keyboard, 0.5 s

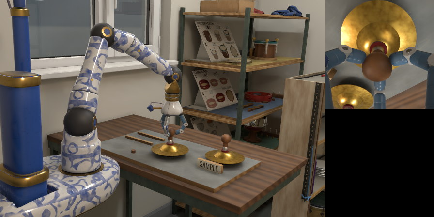R 48 464 1502, 0 100 0, 38 0 92, 35, tips 0 -30 133, 21 12 132, -20 12 132. Base. Camera 1433, 1 23 97, 100 -3 0

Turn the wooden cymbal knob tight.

> d2 s2 e61 x15
